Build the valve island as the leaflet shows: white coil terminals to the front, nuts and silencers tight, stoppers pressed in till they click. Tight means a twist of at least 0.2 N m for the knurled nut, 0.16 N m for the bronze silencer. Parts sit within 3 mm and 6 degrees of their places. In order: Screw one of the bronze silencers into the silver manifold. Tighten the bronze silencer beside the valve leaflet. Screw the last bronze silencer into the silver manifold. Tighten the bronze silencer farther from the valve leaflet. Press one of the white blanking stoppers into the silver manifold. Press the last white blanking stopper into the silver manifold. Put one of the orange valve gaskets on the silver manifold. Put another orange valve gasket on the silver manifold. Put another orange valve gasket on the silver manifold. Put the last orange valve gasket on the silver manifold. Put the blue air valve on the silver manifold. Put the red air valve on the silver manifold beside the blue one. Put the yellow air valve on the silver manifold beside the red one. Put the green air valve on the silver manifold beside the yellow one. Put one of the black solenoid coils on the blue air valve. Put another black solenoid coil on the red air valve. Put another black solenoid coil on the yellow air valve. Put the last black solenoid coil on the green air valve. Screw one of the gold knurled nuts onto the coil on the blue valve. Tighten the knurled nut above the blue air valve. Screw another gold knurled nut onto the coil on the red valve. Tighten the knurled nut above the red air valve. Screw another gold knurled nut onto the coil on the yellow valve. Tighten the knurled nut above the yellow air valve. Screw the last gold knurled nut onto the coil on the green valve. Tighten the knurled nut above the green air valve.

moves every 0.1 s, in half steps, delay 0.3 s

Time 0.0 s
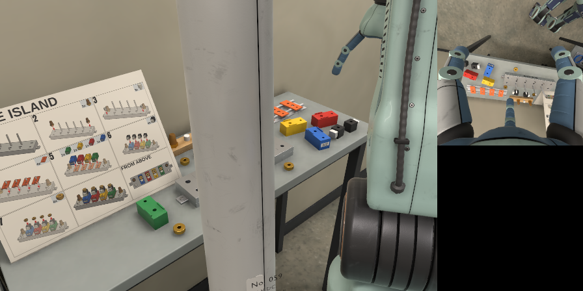C533 R579573430500600500406500466142t500418647i571541647m429541647e549487351

hold
B501498502
B505494506
B509489511
B514483517
B518479522
B521474526
B524471530
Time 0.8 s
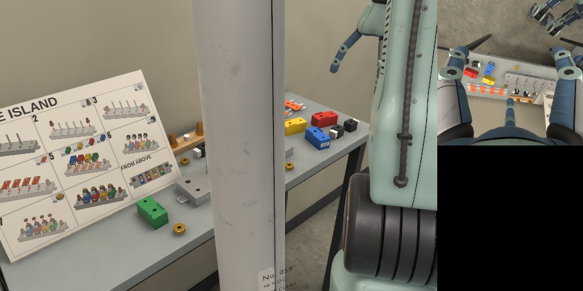C533 R578573435501600500407501463142t500418647i571541647m429541647e551487356

B526469532
B528466535
B529466536
B529466535
B528467534
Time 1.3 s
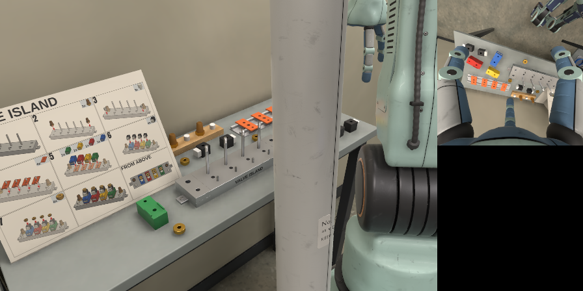C533 R576573457501600500412501452142t500418647i571541647m429541647e558487375

B526469533
B524471530
B521475526
B517479521
B514484517
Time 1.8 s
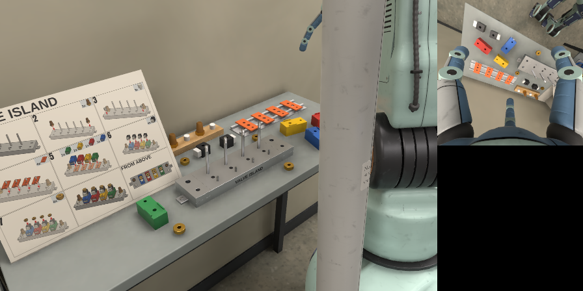C533 R570573481500600500419500441142t500418647i571541647m429541647e563487397

B509489511
B504494506
hold
hold
hold
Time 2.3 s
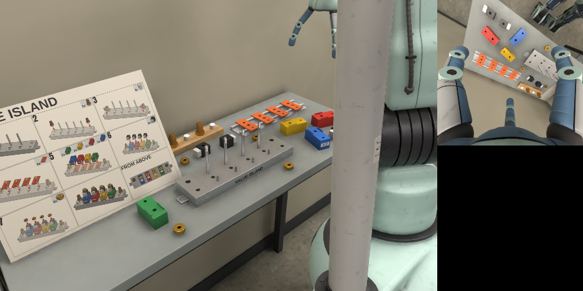C533 R566573491500600500423500437142t500418647i571541647m429541647e564487407

hold
hold
hold
hold
hold
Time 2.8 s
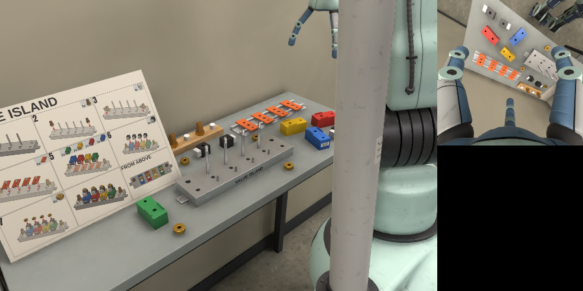C533 R566573491500600500423500437142t500418647i571541647m429541647e564487407

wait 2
R489492500t500512500i490494500m510494500
R474486499500498500500
R448500499500496500500t500510499i491495499m509495499
R422522498502494501500t500507499i491495499m509495499
R404538499501494503500t500506500i490495500m510495500
R396548498501492503500t500506500i489494500m510494500
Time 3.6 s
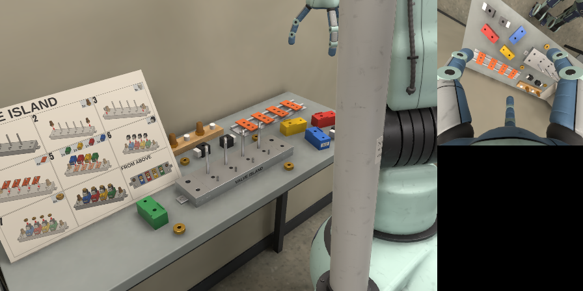C533 R562572491500600500423500436125t500429647i561535647m439535647e563487407

R396552498501492503500t500506500i489494500m511494500
R394554497501492503500t500507500i490494500m510494500
R393554499503492503500t500508500i490494500m510494500
R393552499503492503500t500508500i490494500m510494500
R393554499503492503500t500509500i490494500m510494500
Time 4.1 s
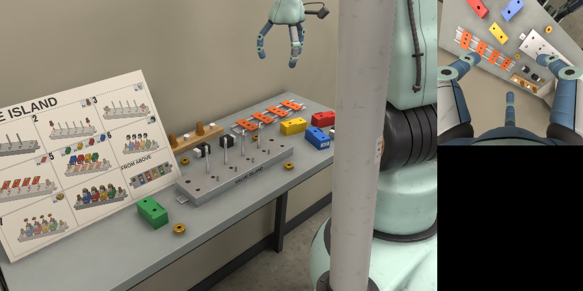C533 R535583490500600501428501431096t500439646i546527647m453527647e557490413

R393554499503494503500t500509500i490494500m510494500
R395552500501494503500t500511500i490494500m510494500
R396554498501492503500t500512500i489494500m511494500
R398558499503492503500t500512500i496497500m506497500
R407560498503492503500t500512500i495497500m505497500
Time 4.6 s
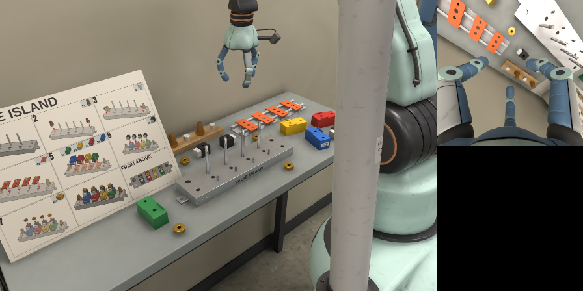C533 R506598490499600503433501426064t500453647i532518647m468518647e544498422

R430560500501494503500t500512500m503498500
R458554501501496503500t500503499i493496498m506496498
R480540500t500511496i482490492m517490492
R496524500t500504499i496498498m504498498
Rt500511496i490494495m510494495
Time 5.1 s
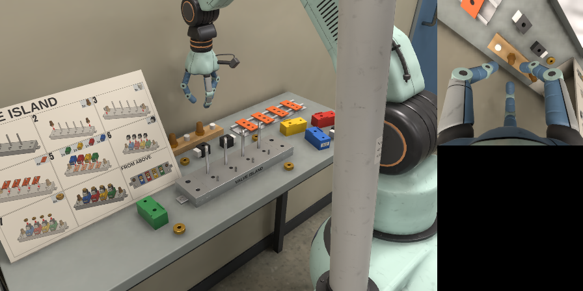C533 R482614490498600503438501421037t500472647i523513647m477513647e531509430

Rt500498502i509505504m491505504
Ri509505504
hold
hold
R500502500
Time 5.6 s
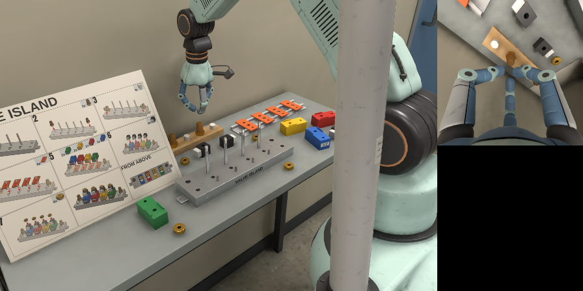C533 R480619490497600504439501421021t500479645i515508644m485509644e530510431

hold
R500500500
R500502500
R500516500
R500534500
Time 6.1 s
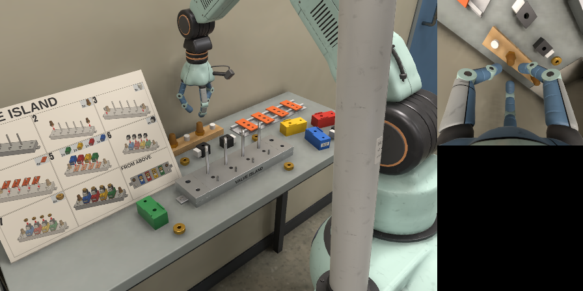C533 R480619490497600504439501421033t500475646i522512646m479512646e530510431

R499544502
R499548502
R500540500
R500524500
R500510500
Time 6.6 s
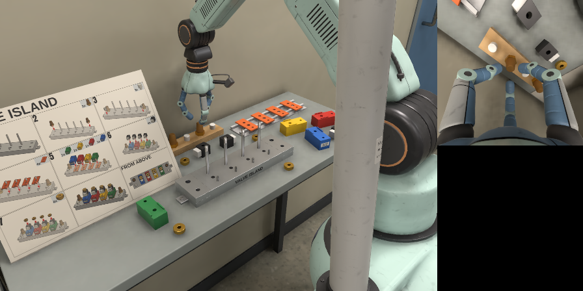C533 R480628490497600504439501421033t500475646i522512646m479512646e527514434

hold
hold
Rt500504500i496498500m503498500
R500500500
Rt500504500i496498500m504498500
Rt500504500i496498500m504498500
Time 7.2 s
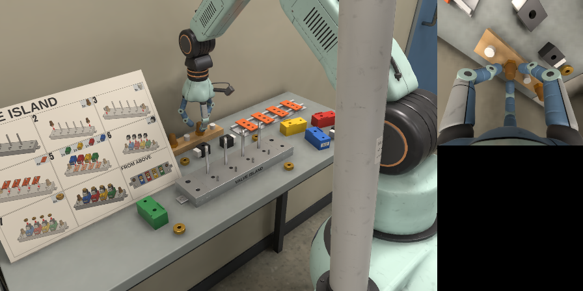C533 R480631490497600504439501421032t500476646i521512646m479512646e527515435

Rt500504500i496498500m504498500
Rt500504500i496498500m504498500
Rt500504500i496497500m504498500
Rt500504500i496497500m504498500
Rt500499500i500500499m504498500
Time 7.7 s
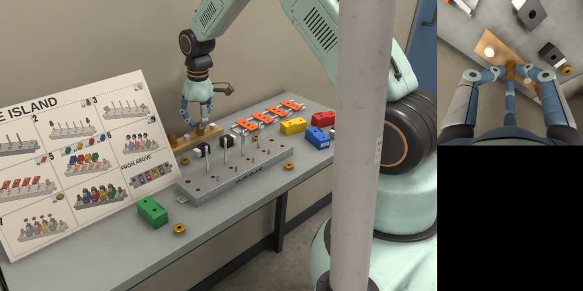C533 R480631490497600504439501421018t500483646i515509647m485509646e527515435

Rt500502498i496497497m503498498
Rt500506497i491495495m507496496
hold
hold
R500498500i493496497
R500494500
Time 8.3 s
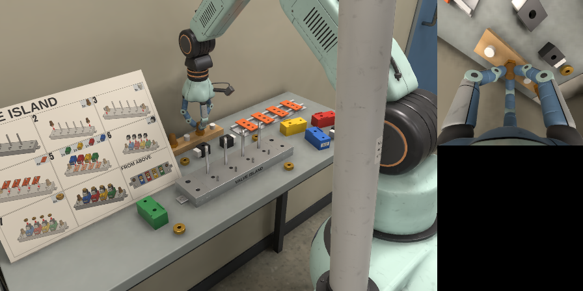C533 R480631490497600504439501421014t500485646i513508646m487507646e526515435

R500482500
R500470500
R500466500
R500468500
R500480500
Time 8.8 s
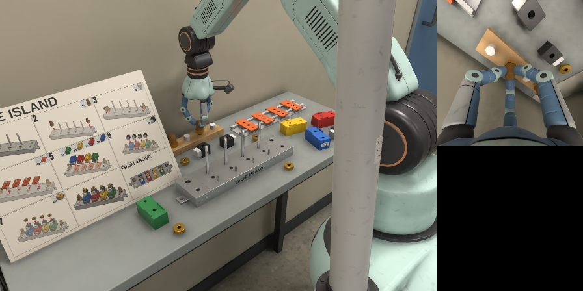C533 R480628490497600504439501421014t500485646i513508646m487507646e527514433

Rt500506498i492494496m508496496
Rt500507497i490494495m509495495
Rt500508496i489493494m510495494
R501498498500498500500
R500486489500490500500
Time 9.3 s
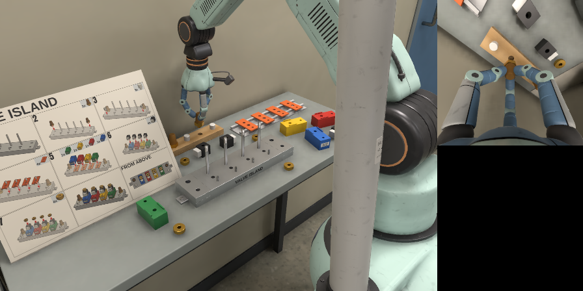C533 R480623490497600504439501421014t500485646i513508646m487507646e529512432

R498474475500480500500
R496470446500462500500
R495474417499448497500
R494480399499440497500
R492486389498434499500
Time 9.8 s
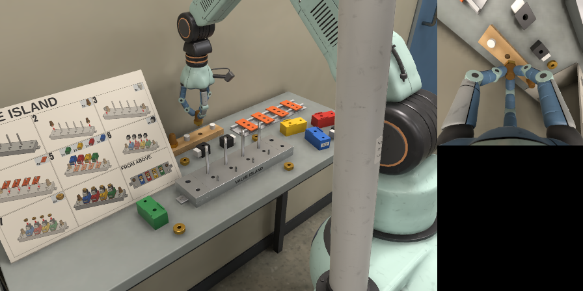C533 R480619483496600503453501412014t500485646i513508646m488507646e530507427

R493490388498434499500
R494490386498434499500
R494492386497434501500
R494494386499434502500
R495504397499440502500
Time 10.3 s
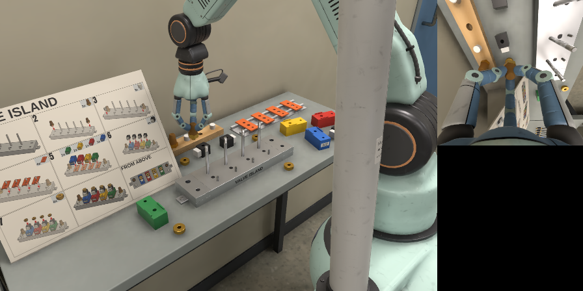C533 R478615454496600501512501401014t500485646i513508646m488507646e534497413

R495514417497448501500
R497528448497464501500
R497536477497480501500
R499532493t500506497i491494495m507495496
R498522499500498500500i492495496m506496497
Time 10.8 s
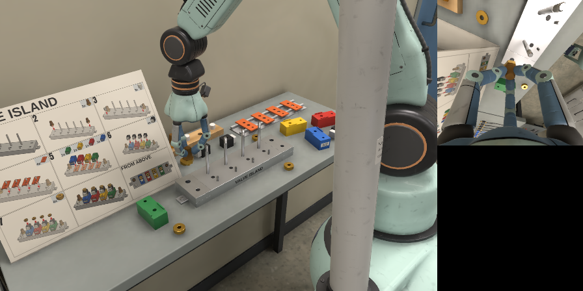C533 R476618429495600498559502420014t500485646i513508646m488507646e536494404

R500510500t500505498i493495496
hold
hold
hold
hold
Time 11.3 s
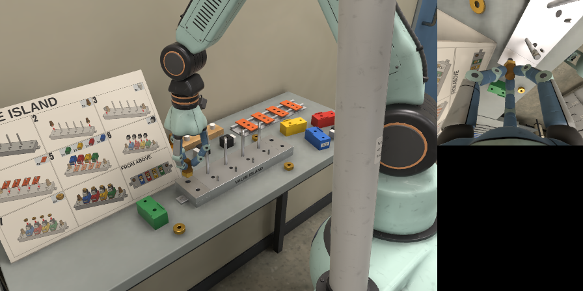C533 R476623428495600498563501422014t500485646i513507646m487507646e533495405

R499508502
R499514502
R497514501
R498512499
R500510500
R502508501
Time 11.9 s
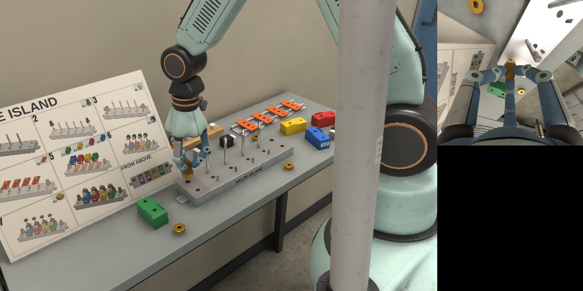C533 R476625428495600498562501422014t500484646i513507646m487507646e531497406

R500508500
R500508500
R500506500
Ri495496497
Rt500507497i494496497m509495495
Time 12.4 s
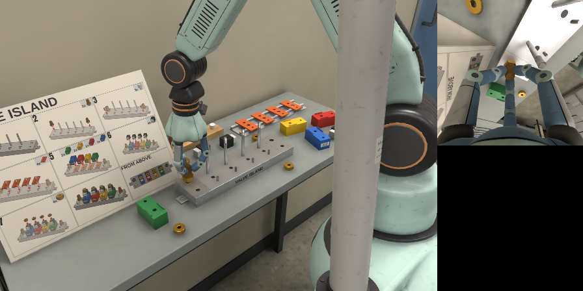C533 R476628428495600498562501422014t500484646i513507646m487507646e529498407

Ri493495497m510494495
Rt500508496i492495496m511494494
R502502501
R502502501501504498500
R500500500505530489500
R498500499510560483500
R500500500508588486500
